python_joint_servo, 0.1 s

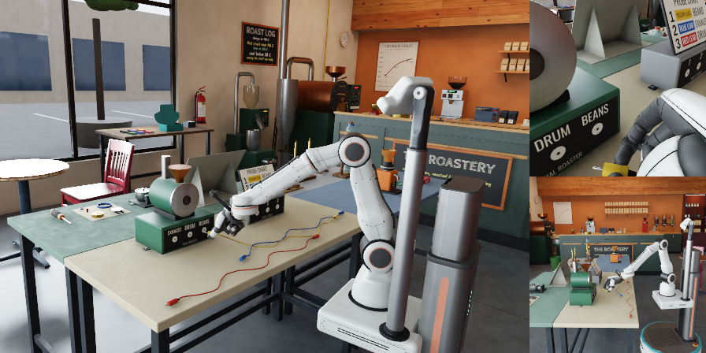R joints -24 12 115 -84 50 141, 692 122 65, 55 19 -81, 39 -92 5, 0, tips 25 51 154, 26 82 156, 9 64 89, -15 61 79, -31 59 72. Torso joints 347. Base. Camera -329 1309 691, 53 -81 -24, -83 -56 4
arm.servo_j([-0.419, 0.209, 2.010, -1.467, 0.870, 2.463])
arm.gripper.move(0.000)
arm.move_thumb(0.025, 0.051, 0.154)
arm.move_index(0.026, 0.082, 0.156)
arm.move_middle(0.009, 0.064, 0.089)
arm.move_ring(-0.015, 0.061, 0.079)
arm.move_little(-0.031, 0.059, 0.072)
torso.move(0.347)
base.move(0.000, 0.000, 0.000)

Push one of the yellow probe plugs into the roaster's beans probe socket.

arm.servo_j([-0.429, 0.268, 1.923, -1.429, 1.042, 2.435])
arm.move_thumb(0.025, 0.060, 0.150)
arm.move_index(0.027, 0.074, 0.153)
arm.move_ring(-0.015, 0.062, 0.079)
arm.move_little(-0.030, 0.059, 0.072)
